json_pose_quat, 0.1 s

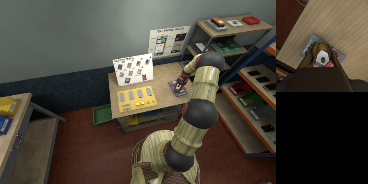R 605 -300 67, 0 0 -100, 65 76 0, 33. Base. Camera 49 179 967, 53 -6 -84, -11 -99 0
{"arm": {"position": [0.605, -0.300, 0.067], "rotation": [0.001, -0.345, -0.938, 0.000], "gripper": 0.033}, "base": [0.000, 0.000, 0.000]}

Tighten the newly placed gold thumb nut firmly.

{"arm": {"gripper": 0.018}}
